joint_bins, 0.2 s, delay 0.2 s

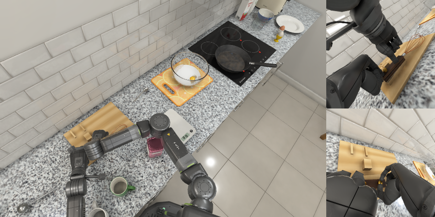R joints 91 44 -86 91 53 -105 106, 554 -321 47, 0 -1 -100, 43 -90 0, 2, tips 17 35 107, 20 60 108, 7 44 65, -10 42 58, -22 41 53. L joints 82 -5 -85 56 77 -20 0, 591 -251 55, 25 -45 -86, -42 74 -52, 0, tips 21 -44 80, 17 -51 125, 6 -44 75, -10 -40 66, -22 -38 60. Torso joints 274. Base. Camera 211 -42 1046, 8 -52 -85, -95 -30 10

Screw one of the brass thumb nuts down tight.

128 131 128 131 128 132 123 14 128 124 129 128 131 129 128 128 128 128 128 128 128 128 128 128 128 128 128 128 128 128 0 128 128 128 128 128 128 128 128 128 128 128 128 128 128 128 128 128 128 128
